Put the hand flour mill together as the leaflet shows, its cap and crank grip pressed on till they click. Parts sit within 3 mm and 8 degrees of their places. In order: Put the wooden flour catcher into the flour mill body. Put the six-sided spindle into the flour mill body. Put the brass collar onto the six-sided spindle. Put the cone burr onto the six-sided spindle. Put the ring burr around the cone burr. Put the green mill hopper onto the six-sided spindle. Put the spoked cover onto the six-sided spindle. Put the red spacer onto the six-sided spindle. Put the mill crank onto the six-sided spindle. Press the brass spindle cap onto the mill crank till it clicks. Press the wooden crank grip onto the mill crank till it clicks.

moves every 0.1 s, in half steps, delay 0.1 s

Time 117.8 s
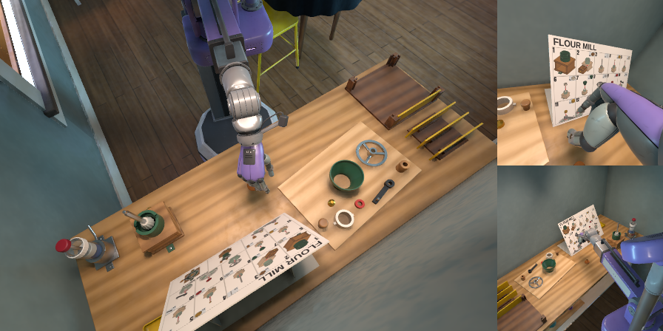C565 R500670309534594492477500403018t515522622i515573623m506536587r492531578l482533570e479627366

R606534470499478498500
R607532466500478500500
R604532464500480500500
R605530460500480500500
R603530458499480498500
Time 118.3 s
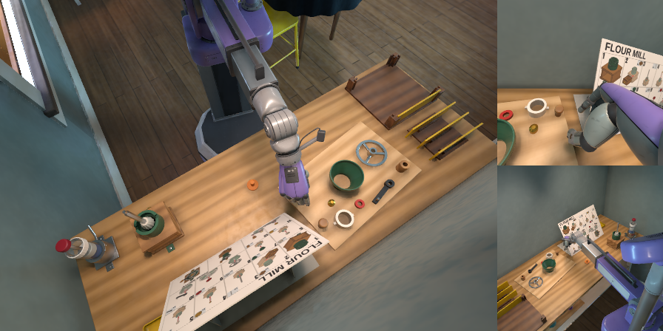C565 R527679302534594499496500400018t515522622i515573623m506536587r492531578l482533570e498634354

R602530456499480498500
R597534460499482498500
R583538464498484501500
R558542476498488501500
R526540487
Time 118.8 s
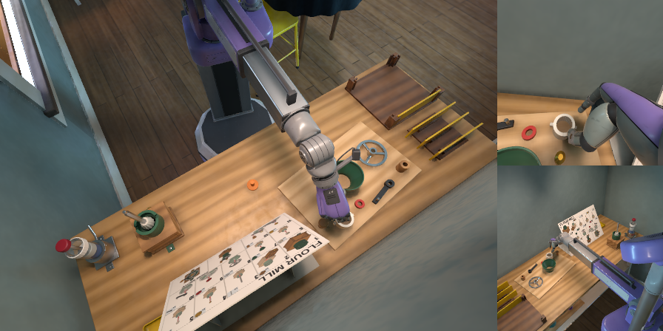C565 R553689292533594505514500401018t515522622i515573623m506536587r492531578l482533570e519643338

R503528497
hold
hold
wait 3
R496496501
hold
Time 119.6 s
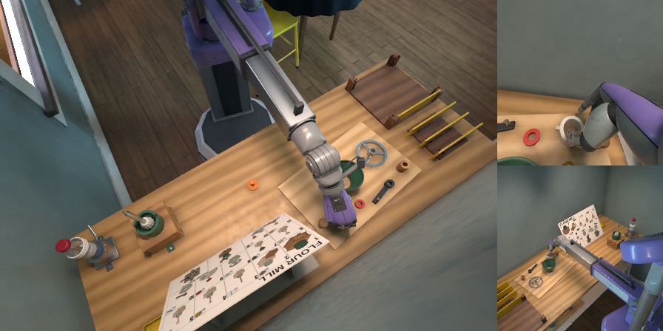C565 R555694291533594505515500401018t515522622i515573623m506536587r492531578l482533570e519647338

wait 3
Rt500495500i501506500m500503506
Rt500485501i503516499m499518523
Rt500475501i506525498m498539534
Rt500476500i506524496m498555529
Rt500481499i506516497m501547515
Rt500490498m502534502
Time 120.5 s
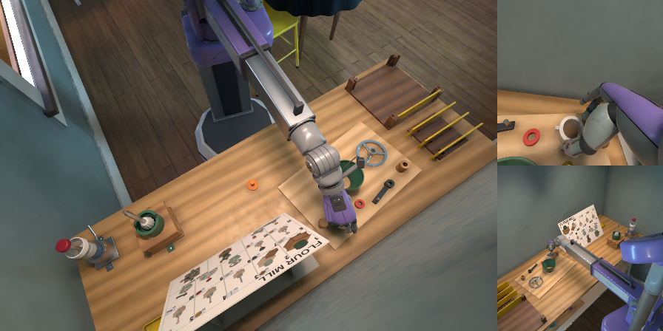C565 R555694291533594505515500401078t515497623i521599620m504580623r492531578l482533570e519646338

Rm502517499
hold
R498500501t500502500i500498501m500496500
R499512502t500506500i500495502m500491500
R499524502t500509500i500492502m500488500
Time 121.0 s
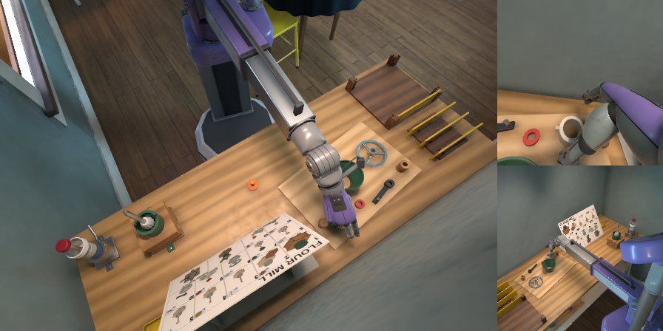C565 R555694291533594505515500401093t515491622i523603619m506604623r492531578l482533570e519647338

R499532502t500510500i500490503m500495500
R499534502t500505500i500491502m500495500
R497532503t500505500m500496500
R497524503t500501500i500497501m500499500
Rt500507501i500496501m500498500r500500499l501500500
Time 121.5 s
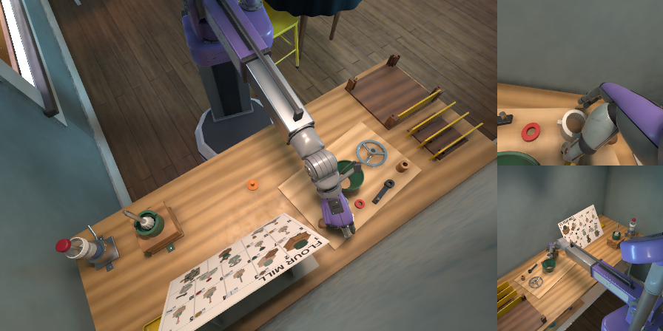C565 R555702291533594505515500401075t515501622i523591622m506592623r492531578l482533570e519653338

R498502501t500501500i501500500r499500500l500500501
Ri500499500m500499500
Rt500506500i500497501m500496500r500499498l501500499
Rt500501500i500501500m500499500r501500500l501500501
Rt500504500i500498500m500496500
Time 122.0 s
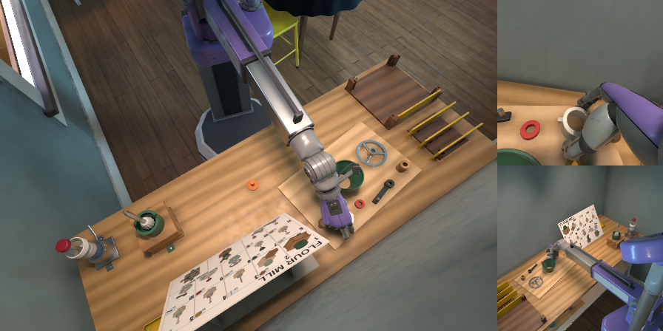C565 R555704291533594505515500401069t515505622i524588623m506590623r491531578l481532570e519655338

Rt500503500i500497500m500495500
Rr499500500
Rt500503500i500496500m500495500
Rt500503500i500496500m500495500
Rm501495500r500500499
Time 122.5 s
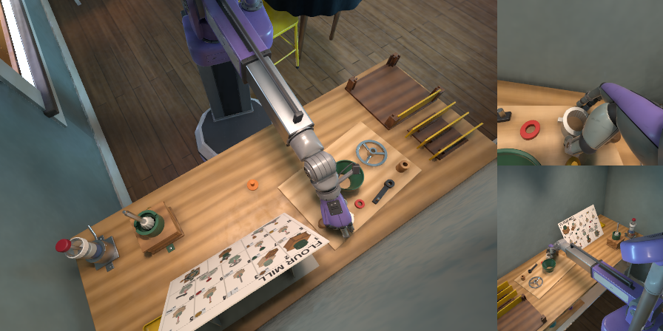C565 R555704291533594505515500401058t515510622i524584623m506583623r491531579l482532571e519655338

Rt500503500i500496500m501495500
Rt500503500m500498500
Rt500499500i500497500m500500499
Rt500502500i500501500m500498500
Rt500510498i500497500m500493499r500499497l501500498
Rt501519496i499493499m500489498r500499496l501499496
Rt501522495i499490499m500488497r500499496l502499496
Rr500499496l502499496
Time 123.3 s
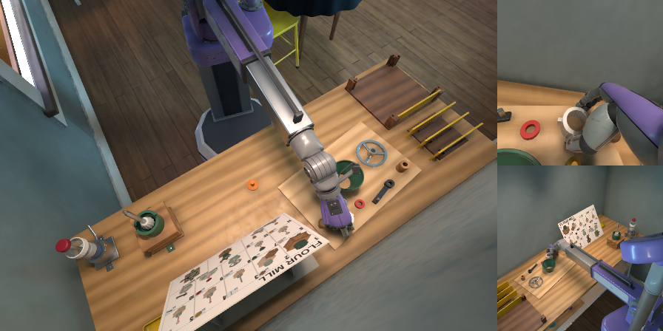C565 R555704291533594505515500401050t516514622i523579623m506579623r491531576l482531568e519655338

Rt501522495i499489499m499486497r500499496l502500496
Rr500499496l501499496
Rr500499496l501499496
Rr500499496l501499496
hold
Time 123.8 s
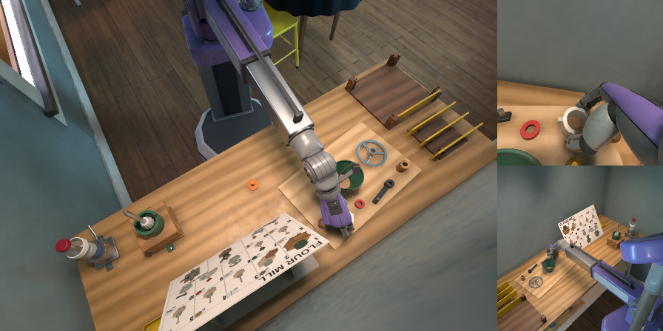C565 R555704291533594505515500401049t516515622i524579623m506578623r492529572l483530562e519655338

R496490501r500499496
R496474501
R493454504r500500496l500501499
R478430510
R457420516499498498500
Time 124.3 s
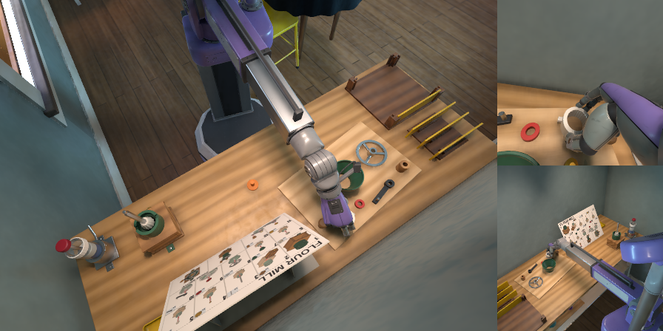C565 R555700291533594505515500401049t516515622i523579623m505578623r492528568l484530558e519651338

R426428526t500522495r500500496l500501499
R403446534500498500500
R394458538502496499500
R392460537
R389460535500496500500
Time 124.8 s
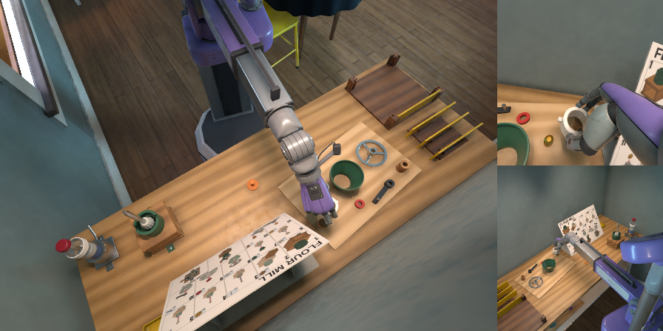C565 R534684298534594506517500401049t515515622i523579623m505578623r492528564l483531556e498637347

R389458533
R390458529500496500500
R391456525
R389454519502496501500
R388454515
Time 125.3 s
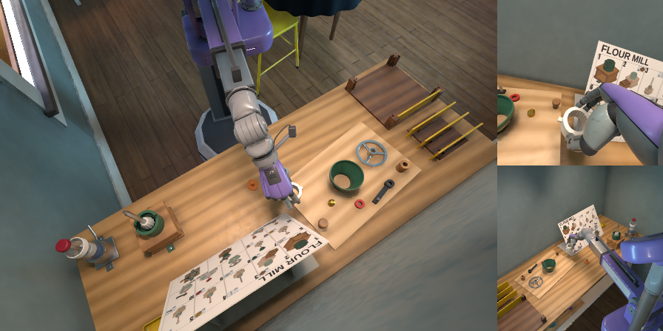C565 R510675305534594506519499402049t515515622i523579623m505578623r492528564l483531556e479631353

R389452509500496500500
R390452506500496500500
R388450500
R389452496500496500500
R388450492500496500500
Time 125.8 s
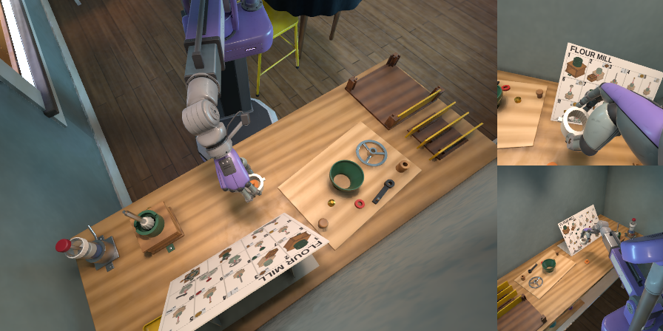C565 R483663307534594507522500402049t515515622i523579623m505578623r492528564l483531556e456621355

R390452490
R393452485502496501500
R392454481
R392454477500496500500
R393456472
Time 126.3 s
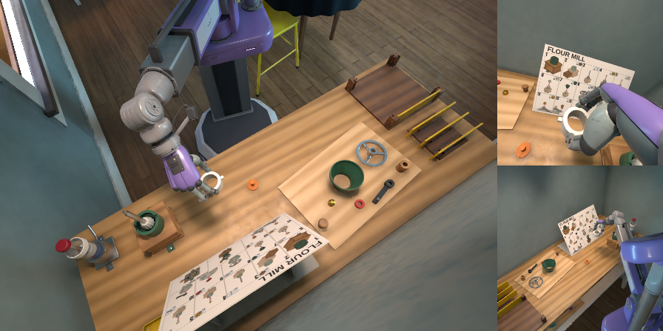C565 R453651304533594509525500403049t515515622i523579623m505578623r492528564l483531556e428609349

R394458468500498500500
R395458464500498500500
R394458460501496502500
R396460457
R400462456500498500500
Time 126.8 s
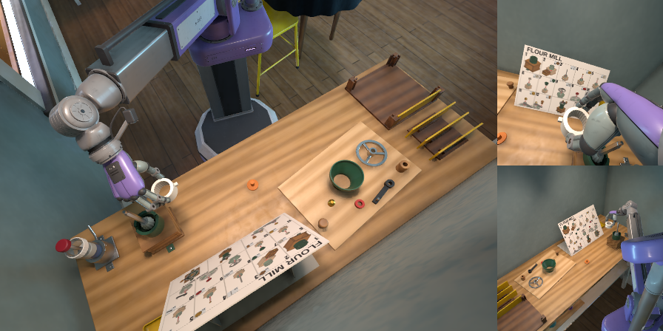C565 R429641296533594509528500404049t515515622i523579623m505578623r492528564l483531556e409602340

R404468459500498500500
R416488464
R433514474498498501500
R465542486
R489560497
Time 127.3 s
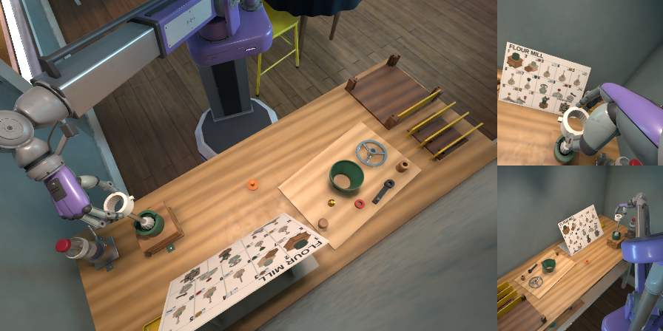C565 R407637286533594510530500405049t515515622i523579623m505578623r492528564l483531556e389598329

R501566502
R501566504
R501564502
R501564502
R501564502
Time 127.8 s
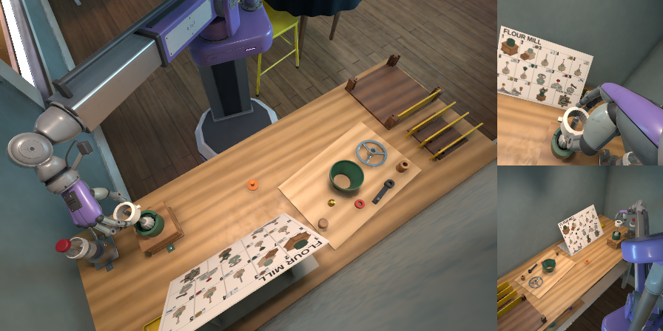C565 R406655285533594510530500405049t515515622i523579623m505578623r492528564l483531556e387615329

R501562504
R501552502
R501538502
R501518502
R501504502t502522495i498489499m501486496
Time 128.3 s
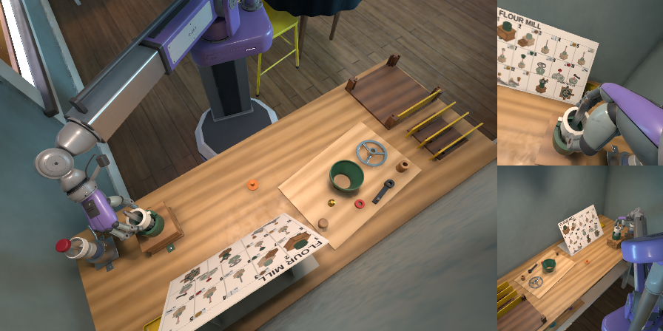C565 R406668285533594510530500405049t515515622i523579623m505578623r492528564l483531556e387625329

hold
hold
hold
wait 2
R503496503
hold
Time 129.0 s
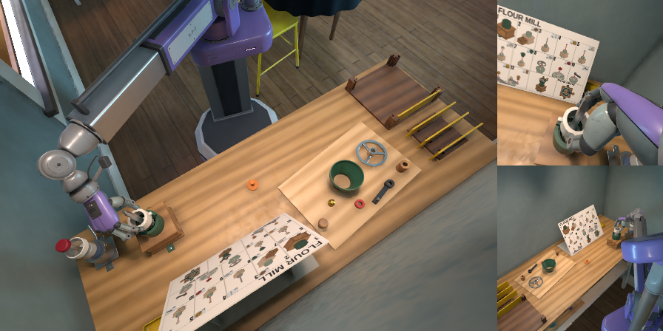C565 R406669285533594510530500405049t515515622i523579623m506578623r492528564l483531556e388625329

hold
R501498502
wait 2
R501500502
R501504502
R499508502
R499508502
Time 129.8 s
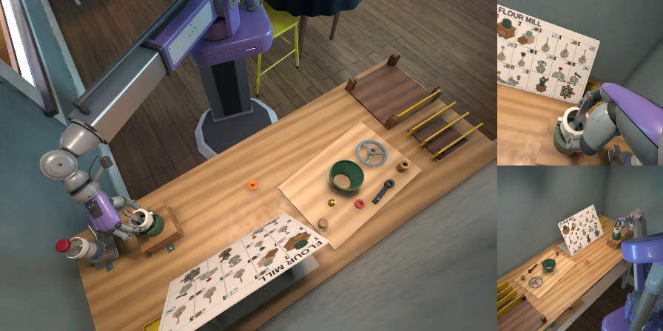C565 R406670285533594510530500405049t515515622i523579623m506578623r492528564l483531556e388626329

R499508502
R501508502
R501508502
R501508502
R501506502
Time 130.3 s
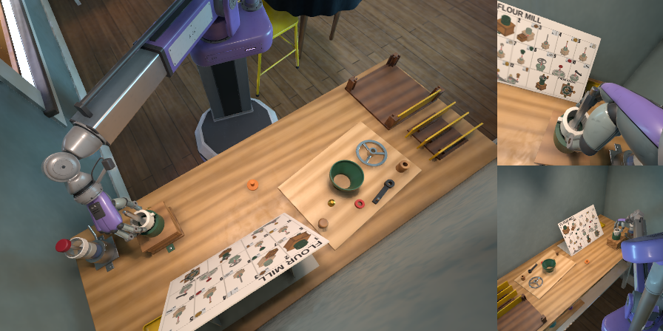C565 R406673285533594510530500405049t515515622i523579623m506578623r492528564l483531556e388629329

R501504502
R501502502t500522495i499489499
R501502502
hold
R501502502
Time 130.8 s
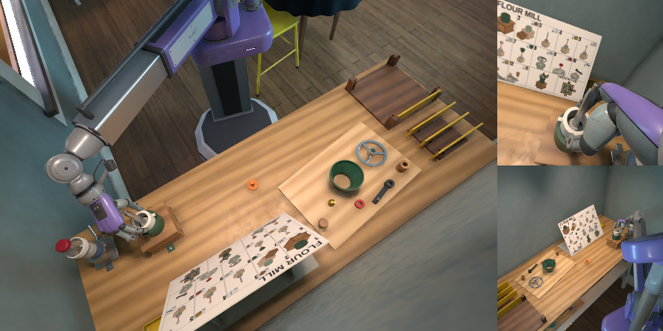C565 R406675285533594510530500405049t515515622i523579623m506578623r492528564l483531556e388630329

R501504502
R501506502
R501506502
R499506502
R499506502
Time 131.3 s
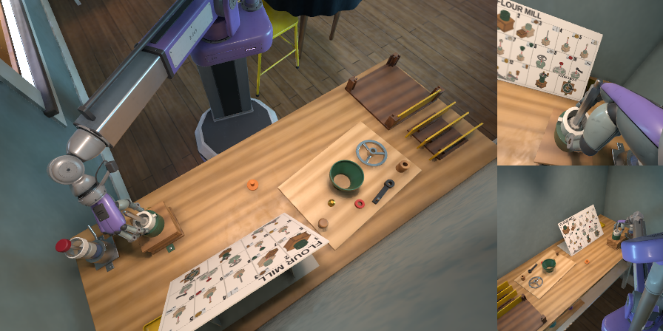C565 R406677285533594510530500405049t514515622i523579623m506578623r492528564l483531556e388632329

hold
hold
hold
R501498502t501513498i499494500m500492498
Rt500502500i500499500m500499500r500500499
Rt500499500i500501500m500501500r500500501
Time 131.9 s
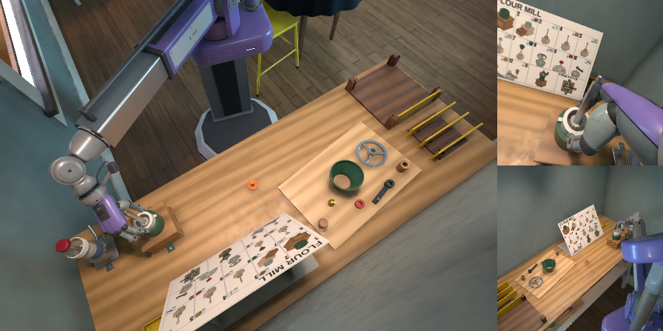C565 R406678286533594510530500405049t514515622i523579623m506579623r492528564l483531556e388633329

Rr499500500
Rt500499500i500501500m500501500r500500499
Ri500501500r500500499
Rt500496500i500504500m500504500
Rt500494500i500507500m500508500r500500503l500500502
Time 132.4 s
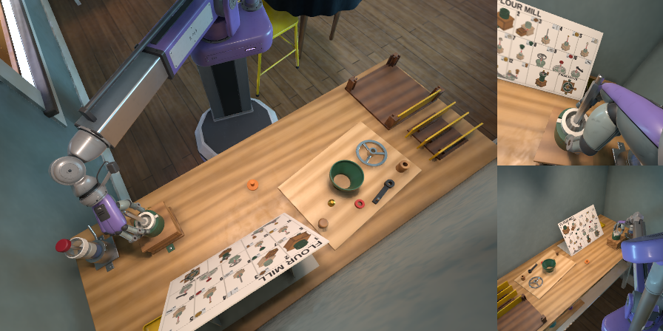C565 R406678286533594510530500405054t514512622i523581623m506581623r492528565l483531556e388633329

Ri500507500l499500509
Rt501497500r499502509l499500510
Rl500500506
Rr500501504l501500505
Rr500501503l501501504
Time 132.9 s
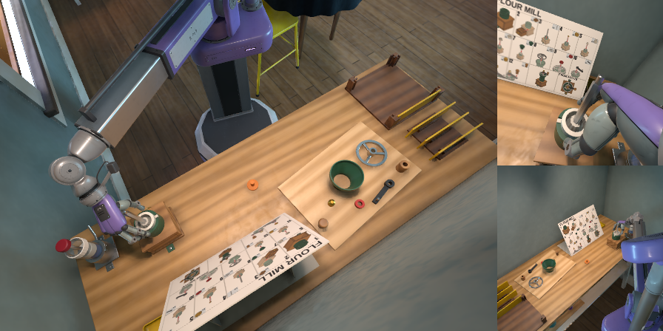C565 R406678286533594510530500405067t515506622i523589623m506588623r491530573l482531565e388633329

Rr500501503
Rr500501503
Rl500501502
R501490504r500500501l500501502
R499474502
R487454499
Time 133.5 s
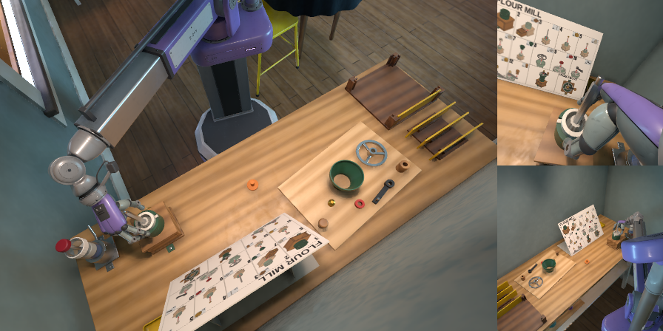C565 R406677286533594510530500405067t515506622i523589623m506588623r492531578l482532569e388632329

R460438488l500500501
R448428485
R466420490
R511430503499498502500
R565460518499498504500
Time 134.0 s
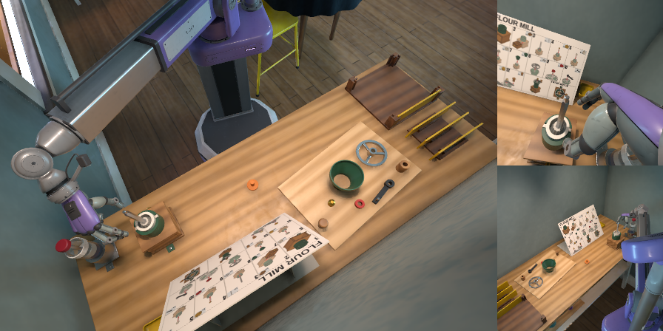C565 R398660283533594510530500405067t515506622i523589623m506588623r492531578l482532570e381619327

R603496529498496507500
R618512533498496507500
R618514533498496507500
R620514532498496507500
R503496505500500500500r501499501 B500500500
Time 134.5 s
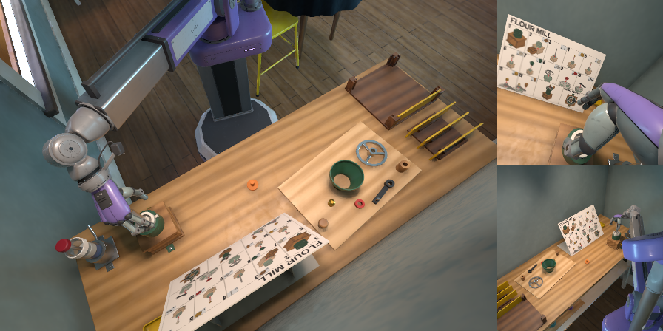C565 R416660288529595510532500405067t515506622i523589623m506588623r491532576l481532570e399616332

R503496505497502505500r501500502
hold
Rr501499502
hold
hold
R505498505r500498502
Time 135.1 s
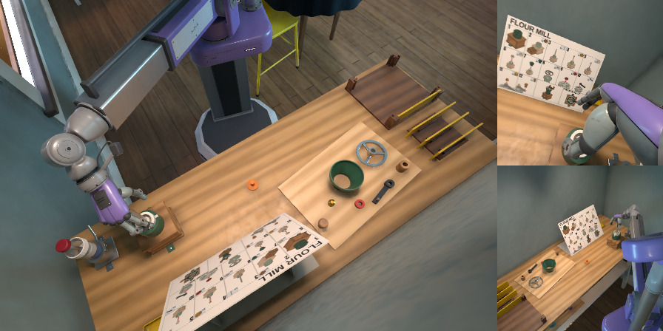C565 R416659288528596509531500405067t515506622i523589623m506588623r491532578l482532570e399616332

R505500503
R502500501
R501500502
R501498502
R498498501
R498496501
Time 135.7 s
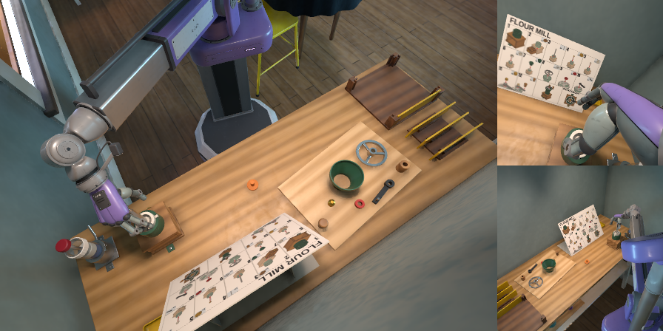C565 R415659287527596509531500405067t515506622i523589623m506588623r491531579l482532570e398616332

R493490498
R491476496
R491456496r500501500
R496438499
R499422502r500501498
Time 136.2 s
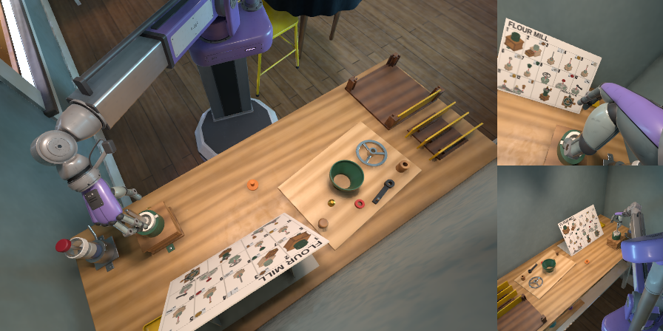C565 R414653286527596508531500405067t515506622i523589623m506588623r491531580l482532570e397612331

R510426506
R538444513500498500500
R569472519499498502500
R593500525497496505500
R605520528498496507500
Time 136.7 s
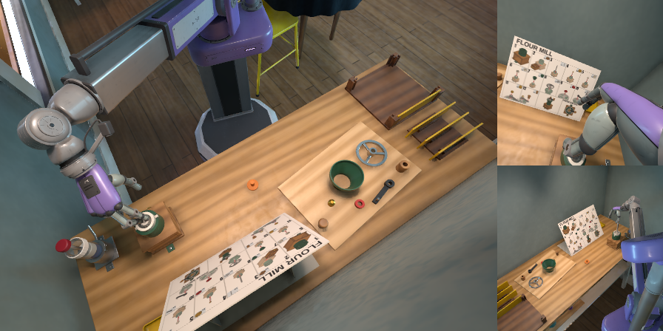C565 R425641289525597508532499405067t515506622i523589623m506588623r491531578l482532570e408600334

R610530531499496504500
R608530532499496504500
R610530531497496505500
R609528529498496507500
R611528531497496505500
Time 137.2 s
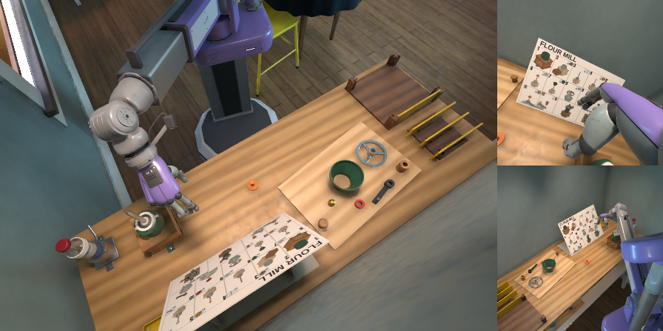C565 R453649296519598507535500406067t515506622i523589623m506588623r491531578l482532570e433607342

R609528529497494505500
R610528531497496505500
R607528530497496505500
R610528531497496505500
R610528531497496505500
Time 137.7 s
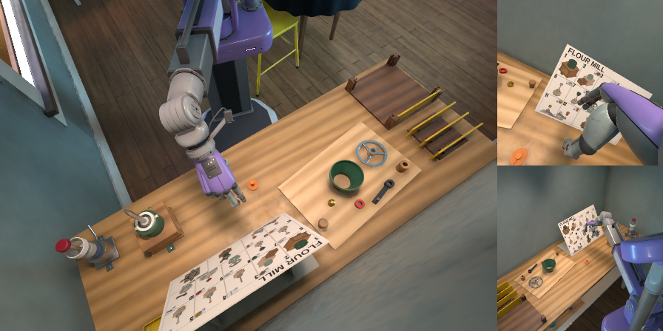C565 R480657303514599505539499408067t515506622i523589623m506588623r491531578l482532570e457613350

R610528531497496505500
R607528530497496505500
R609528529497494505500
R607528530497494505500
R610528531497496505500
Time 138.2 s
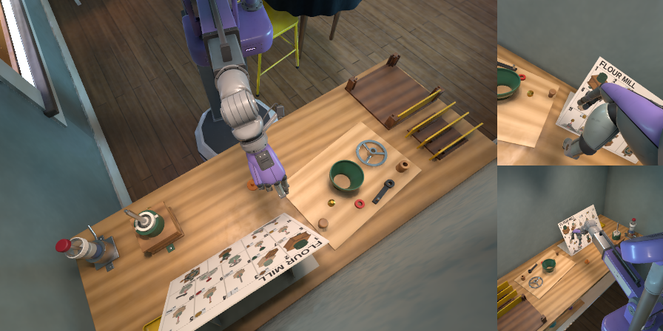C565 R507664310509600504542500409067t515506622i523589623m506588623r491531578l482532570e481619356

R610530531497496505500
R607528530499496504500
R607528530497496503500
R607528530497496503500
R608528532497496505500
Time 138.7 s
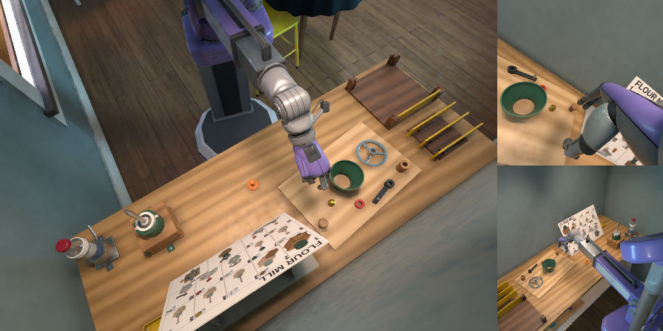C565 R532671317505600502545500411067t515506622i523589623m506588623r491531578l482532570e501623361

R607528530497496505500
R603530529497496505500
R594536527497496503500
R574538522499496502500
R538540513
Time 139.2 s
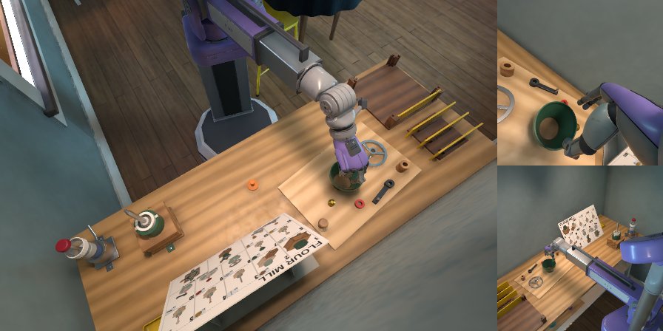C565 R558680323500600500548500412067t515506622i523589623m506588623r491531578l482532570e525630366

R512532505
R498518501
hold
hold
hold
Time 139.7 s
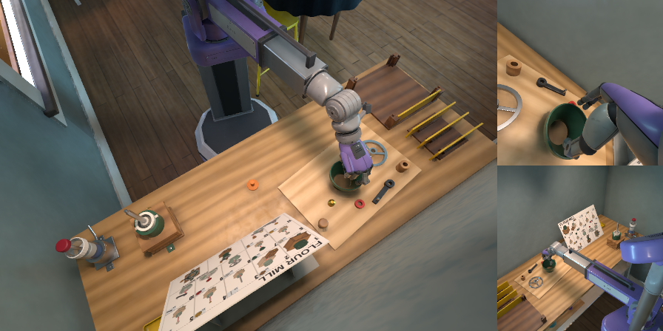C565 R561686324500600500549500413067t515506622i523589623m506588623r491531578l482532570e530636367

hold
hold
R496496501
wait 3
Ri501501500
Rt500492501i500511497m500506499r499501503l500500501
Rt497476498i499527490m499519495r498513520l499504511
Rt498465490i498538480m499529489r495551537l492531531
Rt499467484i498529481m498534483r492583525l486567525
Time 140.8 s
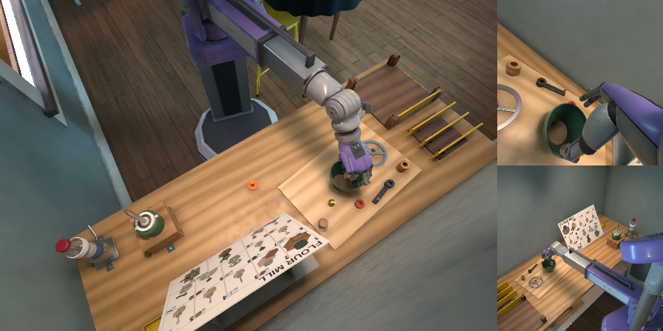C565 R561686324500600500549500413093t514492623i523606618m506600621r492538590l481534577e529636367

Rt500479485i498515487r495585502l488584496
Rt501490490i499506493m499514491r503552489l493563479
Rt501496495i500503496m499507495r504520491l497531478
Rm500504497r503509493l500509489
R496502501t501502501i500495504m500497503r502500501l503498503
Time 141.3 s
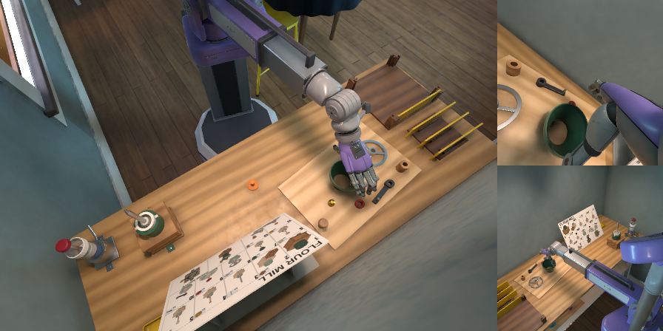C565 R561686324500600500549500413093t515463605i521630599m504631604r487628603l467622579e529636367

R497514503t500506504i500491508m500492507r501495505l504493508
R497526505t500509507i500489510m500489510r500490509l503491510
R499534504t500510508r500496504l501496504
R499534504t500507506m500495504r500496503l501498502
R499530502t500502502i500497502m500497502r500497502l500499502
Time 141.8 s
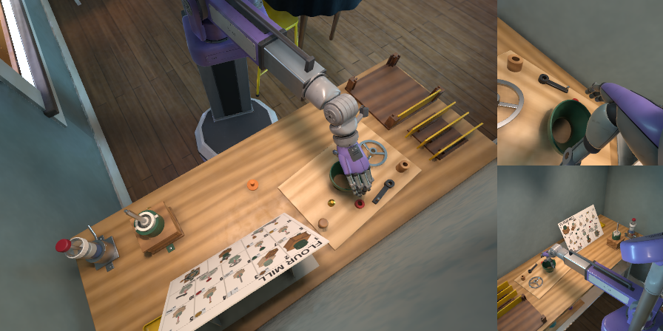C565 R561692325500600500549500413093t515473613i521619609m504620613r488622609l471615587e529641367

R497522503t500503502i500499500m500499500
R496512501i500497502m500498501l500499501
Rt500498499i500499501m500499501
Rt500501500
Rt500503502i500498501m500498501
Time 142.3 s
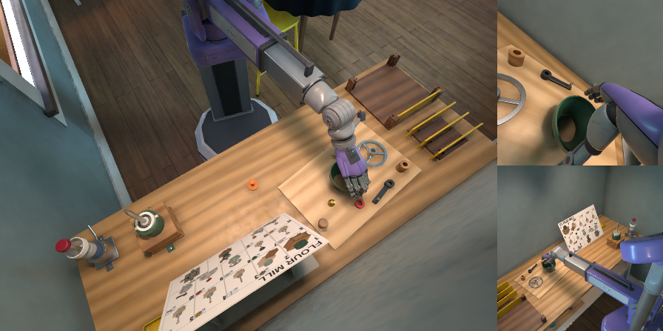C565 R561696325500600500549500413093t515475615i521616611m504618615r488619611l471614589e529644368

Rt501500500i500499501m500499501l500499501
Rt500503501i500495503m500495503r500496503l501495504
Rt500504500i500495503m500495503
Rt500504501i500495503m500495503r500495503l500495504
Rt500504502i500496503m500495503r500495503l500495504
Rt500503502i500496503m500496503r500495503l500495504
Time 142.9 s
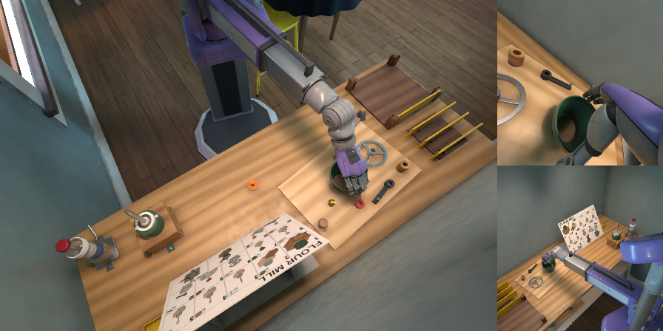C565 R561695325500600500549500413093t515481617i521610615m504612619r488614614l472608594e529644368

Ri500495503m500496503l500495503
Rt500503502i500494503m500495503r500496503l500495503
Rt500504502i500494503m500495502r500496503l500495503
Rt500504502i500499500m500494501r500494502l500498502
Rt500504502m500495500r500492501
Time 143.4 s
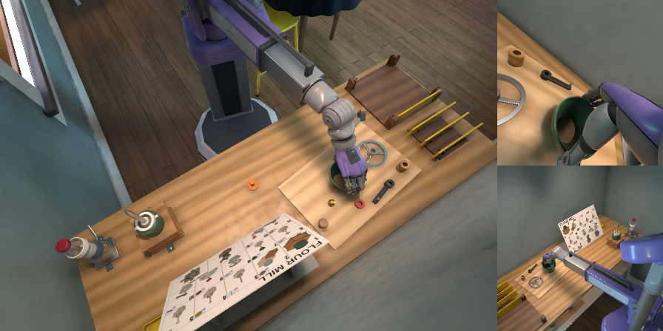C565 R561695325500600500549500413093t515486620i521604619m504605623r488606619l472600599e529644368

Rt500503501i500498501m500499500r500493500l500499501
Rt500515503i500491503m500496501l500497501
Rt500527503i500486504m500492502
Rt501533502i500484504m500489502r500495501
Rt500531502r500494501
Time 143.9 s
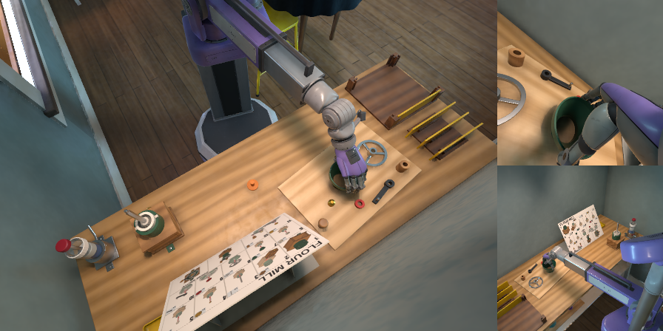C565 R561695325500600500549500413093t515490622i521604619m504604623r488600619l472597600e529644368

Rt500532502i499482504m500487501r500493501l500499501
hold
hold
R498480501
R494460502
R481434497499502498500
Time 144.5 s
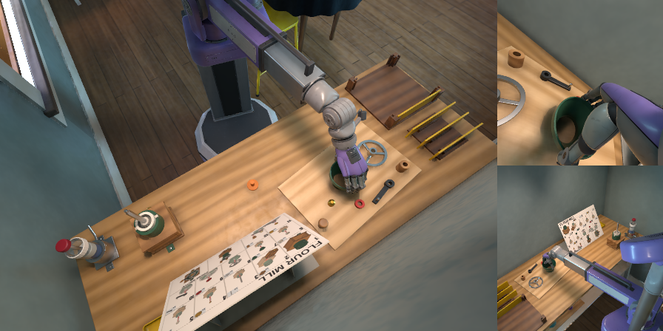C565 R561693325500600500549500413093t516489622i521603619m503603623r487599619l472596601e529643367

R461418492499504498500
R431422483500510500500t498532502r501493501
R407440477498514501500
R394452474498516501500
R390456473500516500500
